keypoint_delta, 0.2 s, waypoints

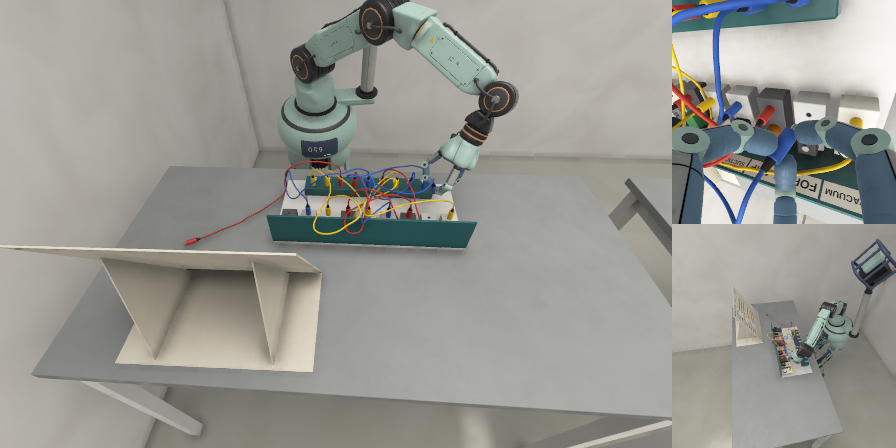R 248 569 630, -41 90 -16, 73 22 -64, 16, tips 0 -14 132, 16 9 142, -12 8 132. Base. Camera 688, -2 74 67, 100 2 0

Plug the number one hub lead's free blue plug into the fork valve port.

R501527495512503488490497508t500504498i499500500m505493495 B500500500
